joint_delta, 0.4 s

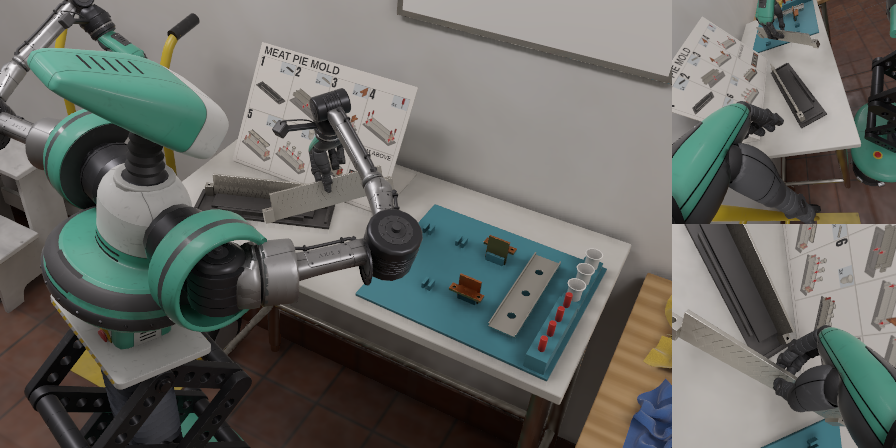R joints 95 26 -72 101 82 -90 4, 460 4 137, -2 -35 -94, 36 87 -33, 1, tips 16 46 122, 24 61 125, 6 62 124, -10 42 56, -22 42 51. L joints 107 117 -70 105 134 -105 -43, 245 461 229, -19 -15 -97, -62 78 0, 96, tips 15 12 123, 21 -106 124, 4 -106 125, -13 -107 122, -28 -104 102. Torso joints 214. Base. Camera -377 -1020 1105, 50 59 -63, 77 -63 2

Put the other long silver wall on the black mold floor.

R491439493575405530782499t501508497i499495498m500496499r500500500l500500500 L500501500501500500500500 B500500500
